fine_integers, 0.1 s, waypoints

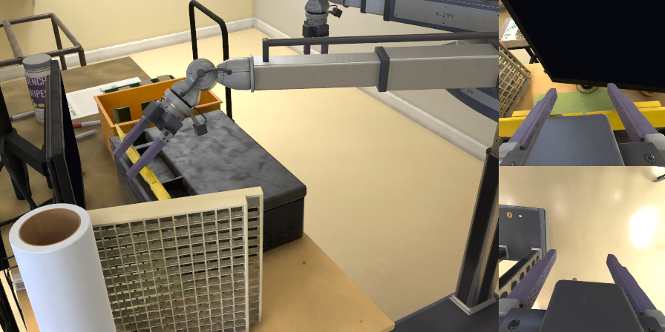R 259 -616 135, 0 0 -100, 0 -100 0, 80. L 992 -226 225, 78 0 -63, 1 -100 0, 80. Camera 1224 779 847, -39 -75 -54, -88 48 -3
25946,-61581,13537,-31401,1,11,8000,99157,-22643,22473,-28308,-81,-13584,8000

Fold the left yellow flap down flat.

25947,-61575,13576,-31410,1,5,8000,98439,-22711,22473,-28352,-87,-13530,8000
